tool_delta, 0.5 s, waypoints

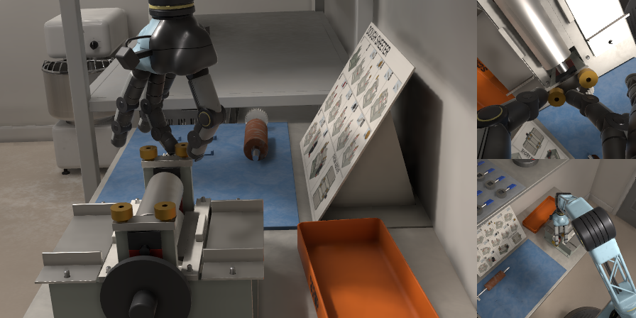R -91 308 912, 1 100 1, -78 0 62, 22, tips 0 -23 176, 30 100 175, 0 22 178, -30 106 171. Camera 503, -1 35 94, 100 4 0

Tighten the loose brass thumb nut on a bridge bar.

R500500500500500500510t500495500i500524484m500504500r500514490
